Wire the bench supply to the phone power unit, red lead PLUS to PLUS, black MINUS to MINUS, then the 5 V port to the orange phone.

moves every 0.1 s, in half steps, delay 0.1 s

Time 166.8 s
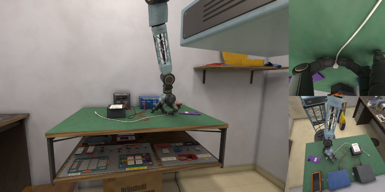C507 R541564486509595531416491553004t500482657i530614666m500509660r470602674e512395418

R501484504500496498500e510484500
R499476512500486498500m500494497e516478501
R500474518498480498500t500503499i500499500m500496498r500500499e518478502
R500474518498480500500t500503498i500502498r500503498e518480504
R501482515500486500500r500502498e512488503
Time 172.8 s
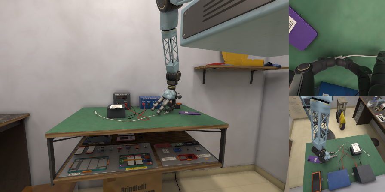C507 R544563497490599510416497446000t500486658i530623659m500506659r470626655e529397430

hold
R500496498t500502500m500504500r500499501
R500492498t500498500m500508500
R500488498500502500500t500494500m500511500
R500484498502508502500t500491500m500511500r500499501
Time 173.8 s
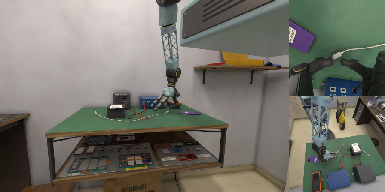C507 R543557496492598516405497470019t500478657i530623659m500520660r470625657e526392426

R491500492506538501500e488492489
R490500492506536501500
R492500490504536501500
R492500490503536503500
R492502490506538501500
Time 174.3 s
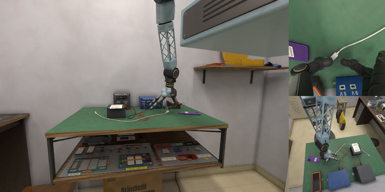C507 R541557494496598521400496500019t500477658i530623659m500520660r470625657e522391423

R492500490506538501500
R491500492504536501500
R491500492504536501500
R491502492504538501500
R490500492506538501500
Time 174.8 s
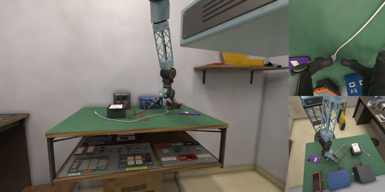C507 R539557492504597526407494537019t500477658i530623659m500520660r470625657e512392418

R491500492506536501500
R493500492504528501500
R497500495502518500500
hold
R500500500500502500500
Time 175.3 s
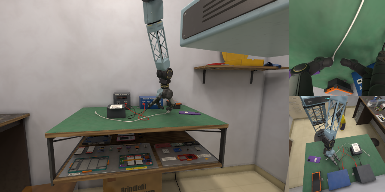C507 R537557491509596528417491556019t500477658i530623659m500520660r470625657e505394413

hold
hold
R502502500500506500500
R504504501500516500500
R506508501500524500500
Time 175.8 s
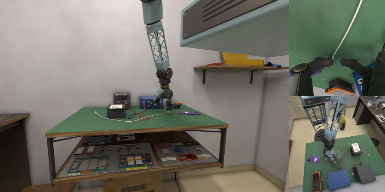C507 R538558491510596527421491560019t500477658i530623659m500520660r470625657e503396412

R506510501500528500500
R510512502500530500500
R508512502500530500500
R506510501500524500500
R504506501500516498500
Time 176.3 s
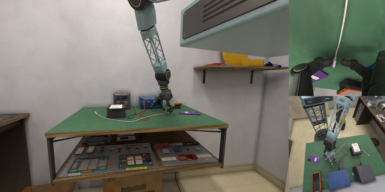C507 R540561491516596523438491578019t500477658i530623659m500520660r470624657e493407407

hold
R500502498500502500500
R502500500
R502500500
hold
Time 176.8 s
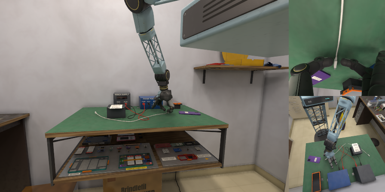C507 R540561491517596523441491580019t500477658i530623659m500520660r470625657e492409406

R500506500500506498500
R503512503501512496500
R503518503499512496500
R503518503498510498500
R502514502
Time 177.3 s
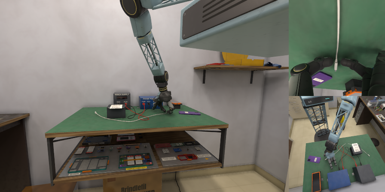C507 R541564492521595521447493584019t500477658i530623659m500520660r470625657e488415404

R500510500
hold
Rt500499501
Rt500499502
hold
Rt500501502i500502498m500498500
Rt500504501m500495500
Rm500495500
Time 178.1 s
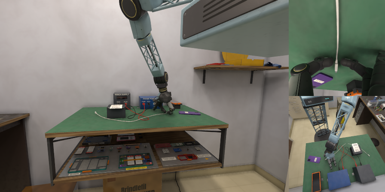C507 R541565492522595520448494585019t500478657i530623659m500520660r470625657e488417404

Rt500504501m500495500
Rt500503501m500495500
Rm500495500
Rt500503501m500495500
Rt500503501m500495500
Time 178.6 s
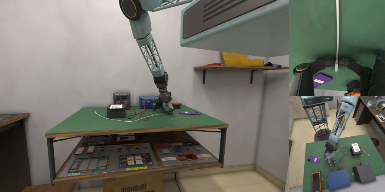C507 R541565492522595521448494585006t500483657i530622660m500512660r470625657e488417404

Rt500503501m500495500
Rt500503501
Rt500500499m500497498
Rt500504498i500499500m500492495r500495505
Rt500507496i500495504m500487492r500493506
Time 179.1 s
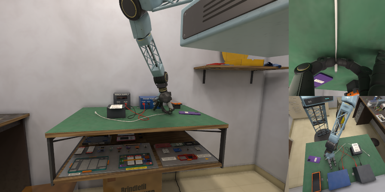C507 R541565492522595521448493585000t500484657i530622660m500508660r470624657e488417404

Ri500493506r500493506
R500504500i500493506r500492506
Rt500507497i500492506r500492506
Ri500492506r500492506
Ri500492506r500492505
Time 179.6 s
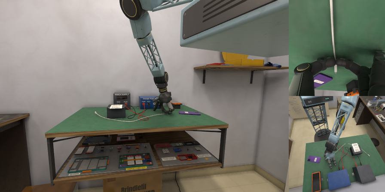C507 R541565492521595521448492585000t500485657i530617664m500506659r470615665e488417404

Rt500507497m500488493r500492505
Rr500492505
Ri500493505r500492504
R503506497496500499500
R505506497494500509500
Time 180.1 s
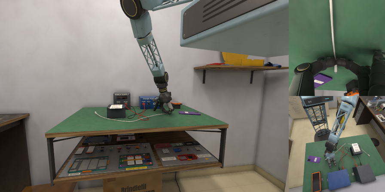C507 R541565492520595522448492585000t500485657i530615665m500507660r470603673e489416405

R506506499490498520500r500495502e566458557
R506506501486496526500
R506506501484496525500t500505498m500491495r500498501
R507506497t500503500i500500499m500495498r500504498
R508506493494498507500i500504497r500510495
